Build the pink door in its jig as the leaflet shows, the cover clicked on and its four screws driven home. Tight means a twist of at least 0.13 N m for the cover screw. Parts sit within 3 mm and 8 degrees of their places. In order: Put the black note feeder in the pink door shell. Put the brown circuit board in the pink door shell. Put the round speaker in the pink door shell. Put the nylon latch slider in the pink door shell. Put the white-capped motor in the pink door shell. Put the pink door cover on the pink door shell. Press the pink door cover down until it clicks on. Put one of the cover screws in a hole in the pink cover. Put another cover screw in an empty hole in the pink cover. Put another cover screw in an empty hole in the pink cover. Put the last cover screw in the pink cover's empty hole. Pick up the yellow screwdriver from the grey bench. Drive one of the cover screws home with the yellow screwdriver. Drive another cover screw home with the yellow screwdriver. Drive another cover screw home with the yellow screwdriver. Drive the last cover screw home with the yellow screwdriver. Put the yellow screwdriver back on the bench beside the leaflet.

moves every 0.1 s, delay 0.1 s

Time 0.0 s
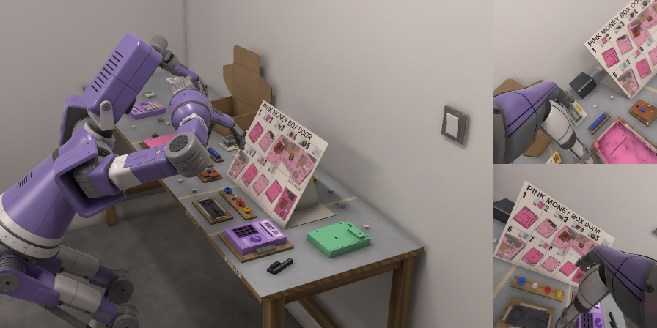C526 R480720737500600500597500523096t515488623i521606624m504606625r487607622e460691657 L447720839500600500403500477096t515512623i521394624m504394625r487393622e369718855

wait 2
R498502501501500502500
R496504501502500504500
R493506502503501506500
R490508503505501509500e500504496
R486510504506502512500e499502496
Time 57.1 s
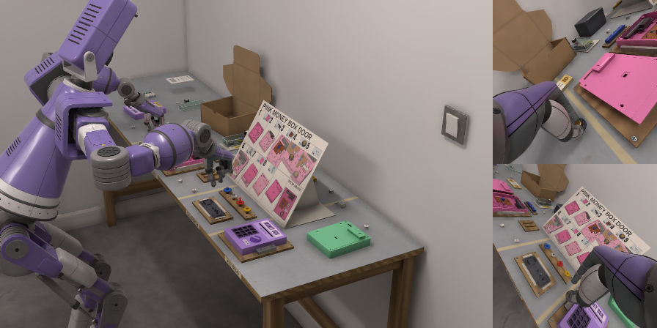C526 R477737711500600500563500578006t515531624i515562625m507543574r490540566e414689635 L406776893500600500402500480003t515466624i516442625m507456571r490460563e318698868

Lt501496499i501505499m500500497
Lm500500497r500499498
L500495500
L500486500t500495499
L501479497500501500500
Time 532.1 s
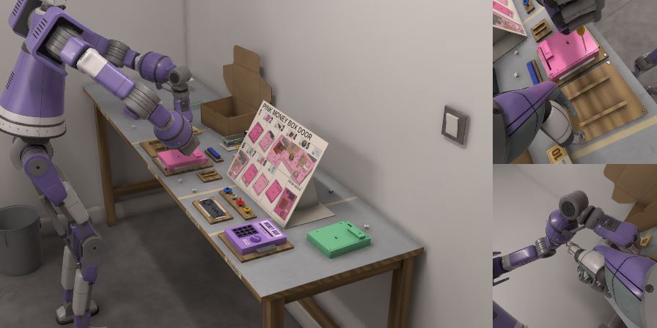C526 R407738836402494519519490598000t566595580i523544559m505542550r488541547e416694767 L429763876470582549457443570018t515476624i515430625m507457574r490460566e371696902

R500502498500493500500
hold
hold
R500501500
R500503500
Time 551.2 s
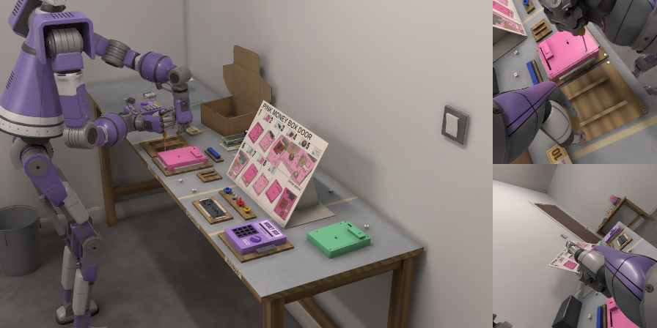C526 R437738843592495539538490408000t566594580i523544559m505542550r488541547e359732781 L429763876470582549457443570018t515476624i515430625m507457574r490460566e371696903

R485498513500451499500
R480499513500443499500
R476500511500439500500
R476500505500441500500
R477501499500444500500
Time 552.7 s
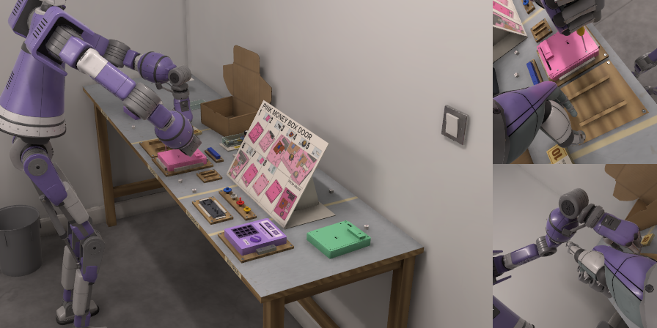C526 R407739836402494516517491598000t566595580i523544559m505542550r488541547e416694768 L429763876470582549457443570018t515476624i515430625m507457574r490460566e371696903

hold
hold
R500502500
R500504500
R498507499
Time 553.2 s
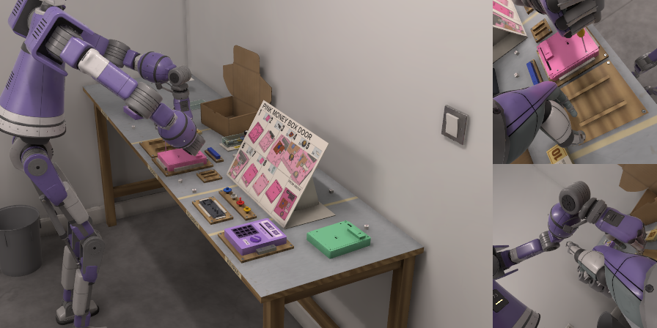C526 R407739835401494513514490599000t566595580i523544559m505542550r488541547e416695770 L429763876470582549457443570018t515476624i515430625m507457574r490460566e371696903

R497508499
R498506502500506500500
R499506505499514500500
R500505507499522501500
R502505509500527502500
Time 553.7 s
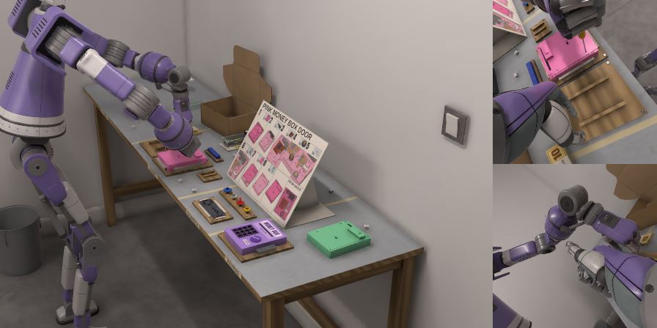C526 R407741838405497530530489595000t566594580i523544559m506542550r488541547e414695763 L429764876470582549457443570018t515476624i515430625m507457574r490460566e371696902

R503505511500532503500
R505505513500536504500
R507505513501538504500
R509505513501539503500
R511505511500540503500e467518481
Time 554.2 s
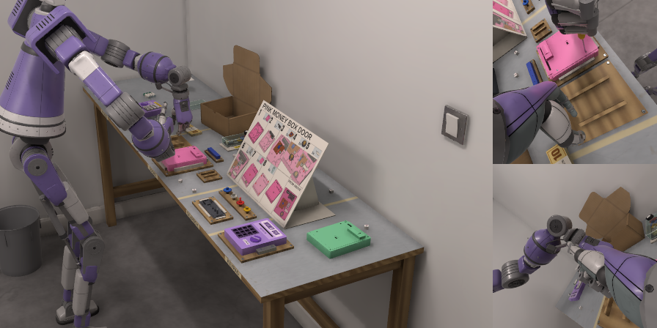C526 R411741847440496580579487560000t566594580i523544559m506542550r488541547e402698747 L429763876470582549457443570018t515476624i515430625m507457574r490460566e371696902

R513505509501540504500
R514505508501540504500
R515505506501539503500
R515506503502539502500
R516506501502539502500e450538523
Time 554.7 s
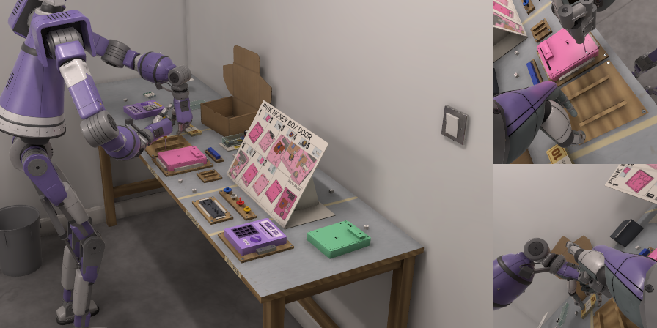C526 R421740852498495600599488501000t566594580i523544559m506542550r488541547e385709743 L429763876470582549457443570018t515476624i515430625m507457574r490460566e372696903

R517506499502540502500e452537534
R517506497502542502500e454535544
R516506494503542502500
R515505492503543501500
R514505490503542501500
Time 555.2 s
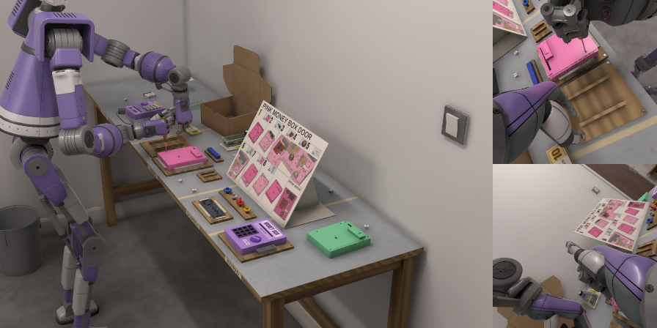C526 R433741849570495571570488430000t566594580i523544559m506542550r488541547e358729767 L429763876470582549457443570018t515476624i515430625m507457574r490460566e371696902

R512505489503539500500
R508505489503532500500
R505504491503525500500e500503541
R502499493502515499500
R499493496502504499500
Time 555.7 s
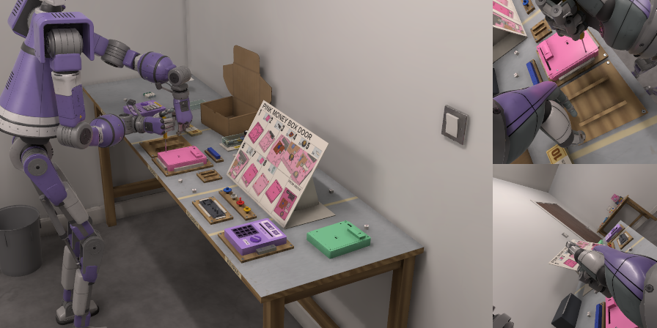C526 R439741842596496529528489405000t566594580i523544559m505542550r488541547e353732790 L429764876470582549457443570018t515476624i515430625m507457574r490460566e371696903

R496491502502487498500
R493493508502471499500
R488497512501456499500
R482499514501446499500e534474415
R478500512500440500500e553460416
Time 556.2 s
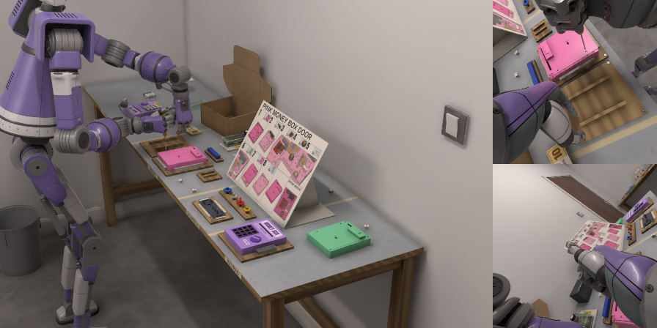C526 R432737848565493575575490434000t566594580i523544559m505542550r488541547e359727763 L429763876470582549457443570018t515476624i515430625m507457574r490460566e371696903

R476500508500439500500e565449430
R476501501500441500500e569445452
R478501496499445500500e568447474
R481502491498447500500e564451492
R483502488499449500500e556461508
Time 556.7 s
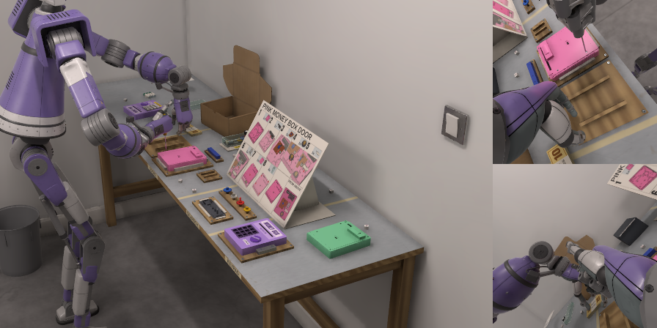C526 R417737850470493595595489529000t566594580i523544559m505542550r488541547e392702742 L429763876470582549457443570018t515476624i515430625m507457574r490460566e371696903

R485501485499448500500
R486502482499444500500
R490501480498446500500
R494501482498453499500
R497501486498466499500
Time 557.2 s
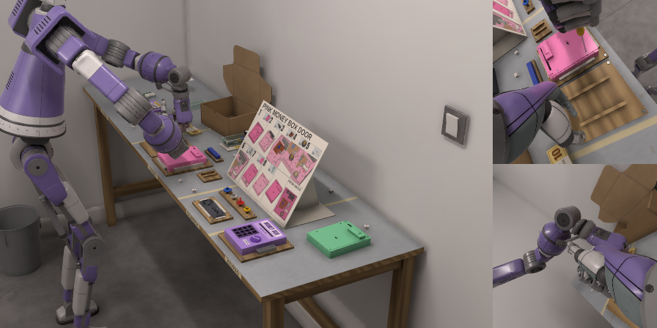C526 R408738839407493535536490593000t566594580i523544559m505542550r488541547e413694759 L430763876470582549457443570018t515476624i515430625m507457574r490460566e371696903

R499502491499477500500
R500503495500486500500
R500502498500493500500
hold
hold
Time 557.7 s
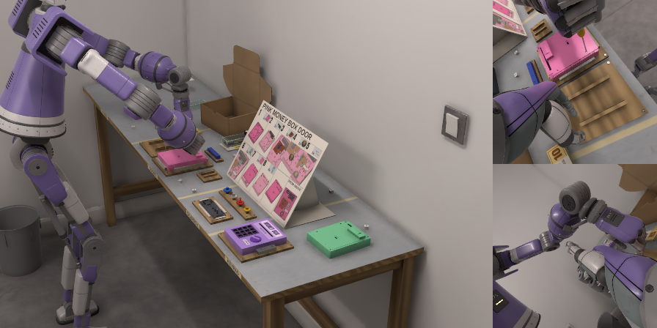C526 R407739835401494513513491599000t566594580i523544559m505542550r488541547e416696769 L429763876470582549457443570018t515476624i515430625m507457574r490460566e371696902

R500502500
R500504500
R498506499
R497507499500501499500
R498505502500507499500
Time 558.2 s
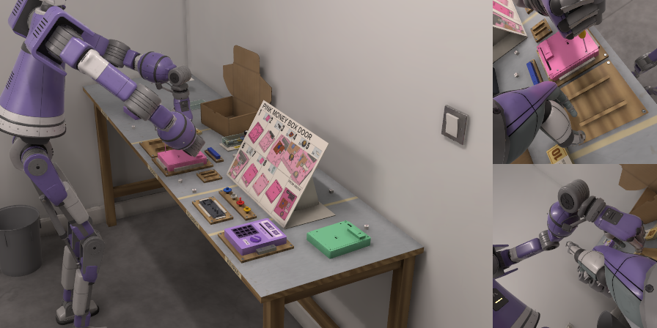C526 R407740835401494513514490599000t566594580i523544559m505542550r488541547e415697769 L429763876470582549457443570018t515476624i515430625m507457574r490460566e371696902

R500505505500514500500
R501504507500521502500
R502504510499527502500
R503504511499532502500
R505504512500535502500
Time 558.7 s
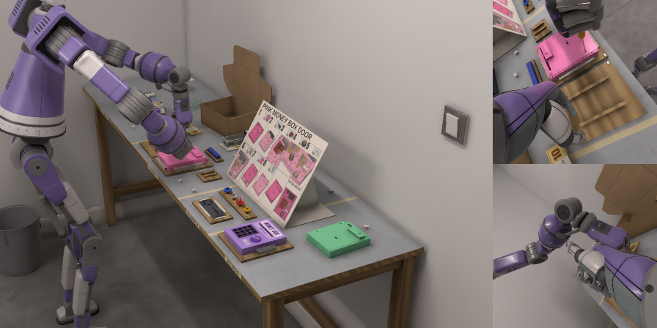C526 R408741841414496550550489586000t566594580i523544559m505542550r488541547e409696755 L429764876470582549457443570018t515476624i515430625m507457574r490460566e371696902

R507504513501537503500e474508472
R509504513501539503500e470512476
R511504511500539503500
R513505509500540503500
R514504507501539503500
